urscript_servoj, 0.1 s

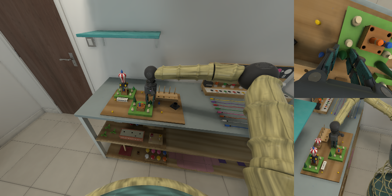R joints 106 30 75 103 102 80 -103, 720 -17 59, 0 0 -100, 13 99 0, 32. Torso joints 514. Camera 137 1 555, 78 1 -62, 1 -100 0
servoj([1.8568, 0.5194, 1.3009, 1.7893, 1.7887, 1.4012, -1.7977])
rq_move(182)
set_torso([0.514])

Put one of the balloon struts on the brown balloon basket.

servoj([1.8782, 0.5217, 1.3126, 1.7825, 1.8118, 1.4219, -1.8070])
